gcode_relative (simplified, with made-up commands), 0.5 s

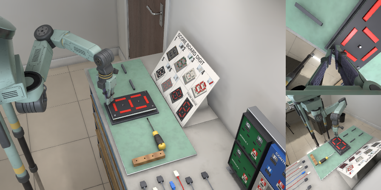R 564 33 66, 0 0 -100, 60 -80 0, 8. Base. Camera 333 -1082 1115, 26 69 -67, 94 -34 0

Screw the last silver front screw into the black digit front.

G91 G1 X0.0 Y7.3 Z-0.1 A0.0 B-0.2 C-64.4 S0.0
